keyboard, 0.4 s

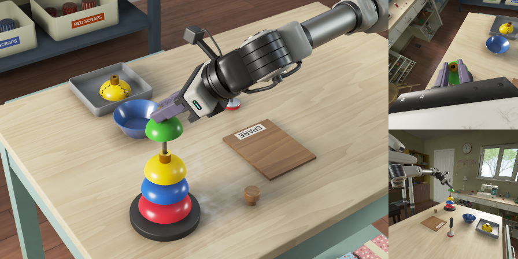R -40 630 870, -71 66 25, 33 0 94, 21. Base. Camera 883, 1 61 79, 100 -2 0

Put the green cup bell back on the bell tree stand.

> a1 f10 w1 x10
